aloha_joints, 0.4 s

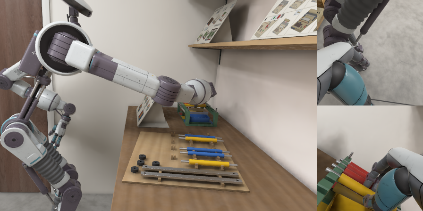R joints 93 26 -72 60 128 -41 -69, 931 15 921, 18 47 -86, 29 81 50, 14, tips 21 41 153, 34 75 154, 9 75 154. L joints -34 35 8 128 49 -87 -62, -4 355 619, -53 33 -78, -1 92 40, 119, tips 21 14 152, 30 -130 154, 6 -130 154. Torso joints 455. Base. Camera -14 -1360 1280, 42 88 -23, 91 -42 6
[-0.600, 0.614, 0.137, 2.231, 0.864, -1.516, -1.076, 1.00, 0.021, 0.014, 0.152, 0.030, -0.130, 0.154, 0.006, -0.130, 0.154, 1.623, 0.452, -1.254, 1.044, 2.229, -0.724, -1.205, 0.12, 0.021, 0.041, 0.153, 0.034, 0.075, 0.154, 0.009, 0.075, 0.154, 0.455, 0.000, 0.000, 0.000]

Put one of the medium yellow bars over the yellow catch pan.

[-0.600, 0.614, 0.137, 2.231, 0.864, -1.516, -1.076, 1.00, 0.021, 0.014, 0.152, 0.030, -0.130, 0.154, 0.006, -0.130, 0.154, 1.623, 0.452, -1.254, 1.044, 2.229, -0.723, -1.205, 0.14, 0.021, 0.040, 0.153, 0.034, 0.076, 0.154, 0.009, 0.076, 0.154, 0.455, 0.000, 0.000, 0.000]
